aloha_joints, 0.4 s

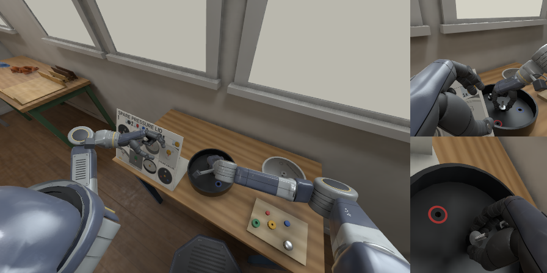R joints 16 56 -100 92 21 -64 66, 446 62 918, 0 0 -100, 91 42 0, 17, tips 15 31 124, 24 64 126, 6 63 125, -10 40 62, -21 40 56. L joints 86 35 -50 95 103 -100 -25, 377 276 1120, -10 -72 -68, -80 46 -38, 45, tips 15 -17 124, 24 -77 125, 6 -77 125, -10 -40 66, -22 -39 60. Torso joints 698. Base. Camera 110 19 1558, 65 15 -74, 23 -97 0
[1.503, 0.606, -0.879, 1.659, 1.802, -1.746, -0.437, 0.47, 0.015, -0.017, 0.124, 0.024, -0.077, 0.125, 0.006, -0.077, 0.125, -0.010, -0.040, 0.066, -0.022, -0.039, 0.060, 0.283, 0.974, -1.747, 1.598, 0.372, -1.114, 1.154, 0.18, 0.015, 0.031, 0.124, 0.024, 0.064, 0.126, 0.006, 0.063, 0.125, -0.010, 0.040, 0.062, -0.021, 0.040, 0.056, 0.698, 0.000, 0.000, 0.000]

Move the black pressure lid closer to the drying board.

[1.505, 0.605, -0.879, 1.665, 1.803, -1.746, -0.433, 0.47, 0.015, -0.016, 0.124, 0.023, -0.077, 0.125, 0.006, -0.077, 0.125, -0.010, -0.040, 0.067, -0.021, -0.039, 0.059, 0.504, 1.083, -1.794, 1.754, 0.541, -1.029, 0.936, 0.03, 0.017, 0.058, 0.114, 0.021, 0.046, 0.119, 0.005, 0.050, 0.119, -0.010, 0.041, 0.057, -0.021, 0.040, 0.053, 0.697, 0.000, 0.000, 0.000]
